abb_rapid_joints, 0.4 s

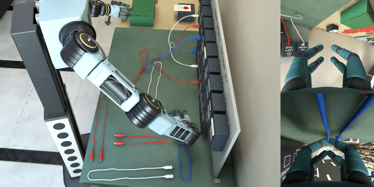R joints 49 41 -103 48 -10 58 -43, 446 -203 37, 5 85 -53, -100 5 0, 1, tips 18 -6 131, 19 12 131, -19 6 130, -19 -6 130. L joints -66 32 20 136 -42 -30 -4, 349 421 226, 87 32 -38, -34 94 0, 18, tips 19 17 131, 19 -17 131, -19 -17 131, -19 17 131. Torso joints 900. Base. Camera 109 -920 1112, 14 63 -76, 97 -23 0
T_ROB_R: MoveAbsJ [49.1,40.8,-103.1,47.6,-10.4,58.3,-43.2], vmax, fine, tool0;
T_ROB_R: g_MoveTo 1.3;
T_ROB_R: Set_thumb [18.5,-6.0,130.9];
T_ROB_R: Set_index [18.6,11.5,131.2];
T_ROB_R: Set_middle [-18.6,5.7,130.0];
T_ROB_R: Set_ring [-18.6,-5.7,130.0];
T_ROB_L: MoveAbsJ [-66.0,32.2,20.2,136.3,-42.2,-29.6,-4.1], vmax, fine, tool0;
T_ROB_L: g_MoveTo 17.7;
T_ROB_L: Set_thumb [18.6,16.8,131.1];
T_ROB_L: Set_index [18.6,-17.1,130.9];
T_ROB_L: Set_middle [-18.6,-16.7,131.1];
T_ROB_L: Set_ring [-18.6,16.8,131.3];
Set_torso [899.8];
Set_base [0.0,0.0,0.0];

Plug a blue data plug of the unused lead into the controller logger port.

T_ROB_R: MoveAbsJ [55.8,51.2,-103.5,76.8,-12.0,35.2,-31.1], vmax, fine, tool0;
T_ROB_R: g_MoveTo 0.0;
T_ROB_R: Set_thumb [18.5,-1.5,129.4];
T_ROB_R: Set_index [18.6,3.5,128.7];
T_ROB_R: Set_middle [-18.6,1.1,128.2];
T_ROB_R: Set_ring [-18.6,-1.2,128.2];
T_ROB_L: MoveAbsJ [-66.0,32.2,20.2,136.2,-42.1,-29.6,-4.1], vmax, fine, tool0;
T_ROB_L: Set_thumb [18.5,17.4,131.2];
T_ROB_L: Set_index [18.6,-17.2,130.8];
T_ROB_L: Set_middle [-18.6,-16.8,131.1];
T_ROB_L: Set_ring [-18.6,16.9,131.2];
Set_base [-0.2,0.0,0.0];
